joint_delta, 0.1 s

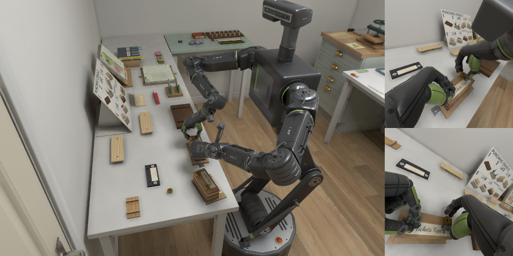R joints 80 21 -101 121 42 -101 120, 401 -46 81, 0 0 -100, 95 -32 0, 26, tips 15 27 124, 24 67 125, 6 67 125, -10 42 62, -22 39 59. L joints 79 53 -113 118 47 -10 80, 379 40 78, -28 -65 -71, -91 41 -2, 0, tips 17 -41 124, 24 -51 125, 6 -46 120, -10 -41 61, -22 -40 55. Torso joints 472. Base. Camera 636 999 927, -18 -78 -60, -98 21 1

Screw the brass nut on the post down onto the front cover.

R538571459545453666326499t500500500i501500500m500500500r500500502l500500501 L485499499492492497499500t499496499i499502499m500495505r501501501l500500500 T498 B500500500
